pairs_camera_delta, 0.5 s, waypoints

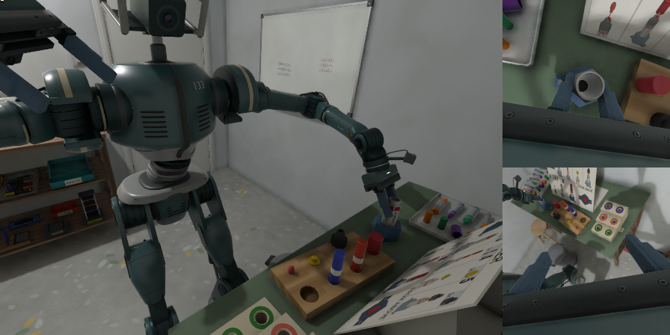R -224 -106 324, 72 64 26, -17 53 -83, 110. L 398 121 719, 31 95 -2, -80 25 -55, 33. Base. Camera 496, 2 -90 -43

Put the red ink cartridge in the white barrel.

R: position x=+1 y=+0 z=+0 rotation rx=+0.0 ry=+0.0 rz=+0.0 | L: position x=+0 y=+1 z=+0 rotation rx=+0.4 ry=-0.2 rz=+0.5 grip=+14 | base forward=+0 left=+0 turn_left=+0.0
